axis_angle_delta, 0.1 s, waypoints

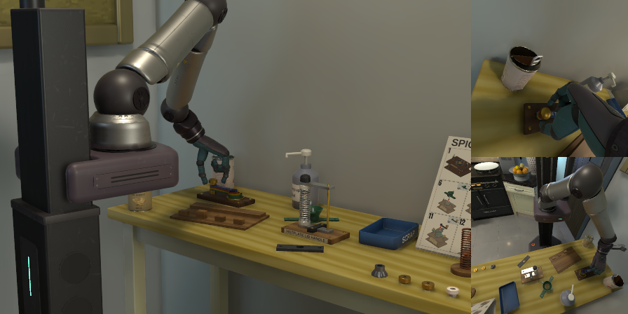R 503 279 828, 0 0 -100, 93 -38 0, 23, tips 15 20 124, 15 73 125, 7 43 74, -10 40 66, -21 39 60. Base. Camera -663 -1308 1281, 60 77 -19, 79 -62 0

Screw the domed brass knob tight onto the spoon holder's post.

position: -0.1 -0.1 0.0; rotation: 0.00 0.00 1.00 13.7; gripper: 2.3; thumb: 0.0 0.0 0.0; index: 0.0 0.0 0.0; middle: 0.0 0.0 -0.1; ring: 0.0 0.0 0.0; little: 0.0 0.0 0.0
base: 0.0 0.0 0.0
